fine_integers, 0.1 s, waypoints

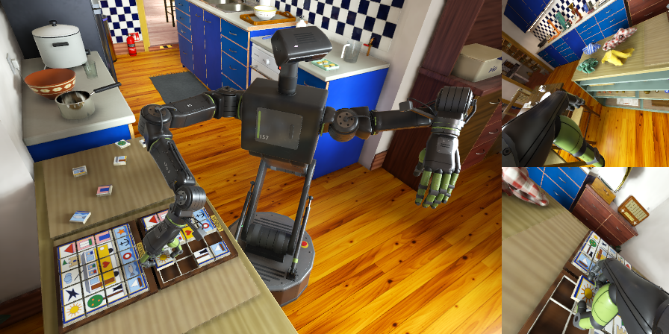R 606 -185 50, -1 -1 -100, 76 -65 0, 27, tips 16 19 107, 16 76 108, 7 45 63, -10 43 56, -22 41 51. L 327 432 310, 0 0 -100, -100 0 0, 96, tips 15 12 123, 21 -106 124, 4 -106 125, -13 -107 122, -28 -104 102. Base. Camera 1016 185 813, -75 -23 -62, -32 95 4
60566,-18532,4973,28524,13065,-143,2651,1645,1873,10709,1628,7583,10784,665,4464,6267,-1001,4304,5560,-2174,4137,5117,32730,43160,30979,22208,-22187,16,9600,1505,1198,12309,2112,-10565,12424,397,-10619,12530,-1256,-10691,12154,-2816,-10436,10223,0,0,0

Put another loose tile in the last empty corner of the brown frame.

61436,-16082,3918,28706,12755,-53,1152,1680,3016,10438,1806,6407,10391,665,4466,6258,-1015,4336,5533,-2135,4134,5121,32666,43058,31062,22223,-22203,16,9600,1504,1195,12310,2112,-10563,12425,397,-10617,12531,-1257,-10692,12153,-2816,-10435,10223,12,-11,0
